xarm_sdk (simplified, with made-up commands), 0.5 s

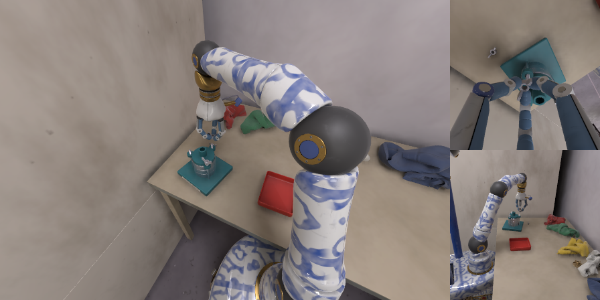R 444 270 161, 0 0 -100, -100 3 0, 11, tips 0 -15 146, 11 7 147, -11 7 146. Base. Camera 19 163 553, 67 10 -73, 15 -99 0
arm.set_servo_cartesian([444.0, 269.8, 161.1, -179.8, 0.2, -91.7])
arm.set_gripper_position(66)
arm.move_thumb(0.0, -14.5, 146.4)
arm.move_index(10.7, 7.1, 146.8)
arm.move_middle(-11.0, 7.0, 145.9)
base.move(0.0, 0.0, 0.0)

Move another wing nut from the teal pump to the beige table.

arm.set_servo_cartesian([496.2, 241.6, 144.4, -179.8, 0.2, -91.8])
arm.set_gripper_position(0)
arm.move_thumb(0.0, -6.3, 142.5)
arm.move_index(1.1, 0.8, 141.3)
arm.move_middle(-3.3, 1.5, 141.3)
